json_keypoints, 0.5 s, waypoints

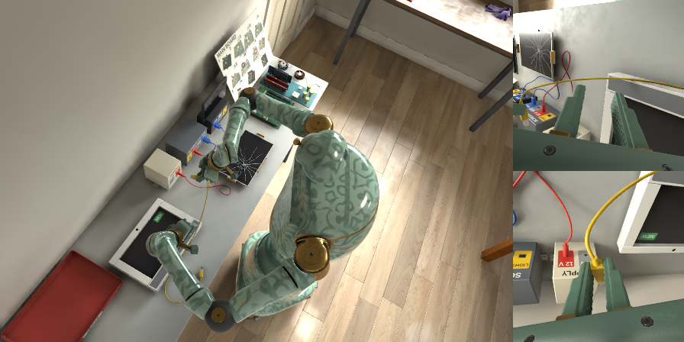R 458 -98 190, 43 6 -90, 0 100 6, 14. L 447 119 178, -34 -58 -74, 39 63 -67, 31. Base. Camera 350 618 1525, -7 -51 -86, -98 -12 15
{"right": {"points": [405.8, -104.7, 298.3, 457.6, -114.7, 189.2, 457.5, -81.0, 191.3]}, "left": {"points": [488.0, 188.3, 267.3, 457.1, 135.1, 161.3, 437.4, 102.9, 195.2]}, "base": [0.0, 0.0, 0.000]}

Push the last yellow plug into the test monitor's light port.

{"right": {"points": [405.2, -108.7, 298.6, 456.8, -118.0, 190.2, 456.7, -98.0, 190.3]}, "left": {"points": [454.6, 189.8, 247.4, 432.8, 176.7, 127.1, 390.0, 153.2, 149.4]}, "base": [0.0, 0.1, 0.000]}
